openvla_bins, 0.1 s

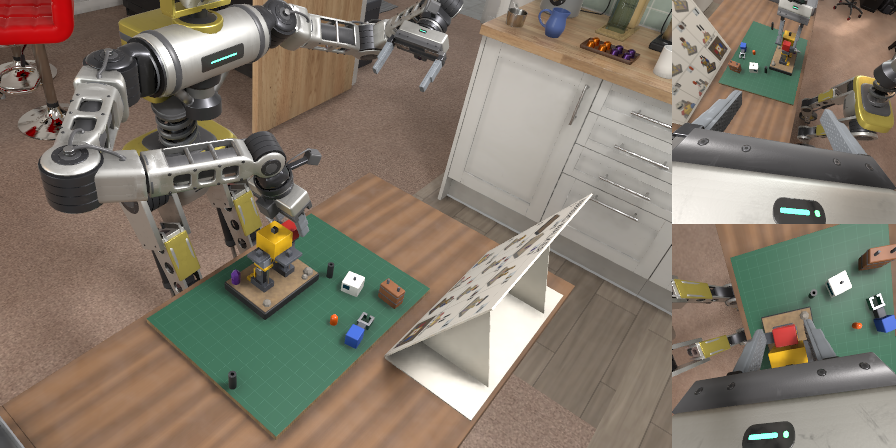R -88 -4 1094, 15 54 83, 76 48 -45, 54. L 143 -329 1229, -52 84 -15, -82 -43 38, 110. Base. Camera 1666, 10 -76 -64

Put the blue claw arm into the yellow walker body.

133 127 121 129 138 134 124 128 128 128 128 128 128 255 128 128 128
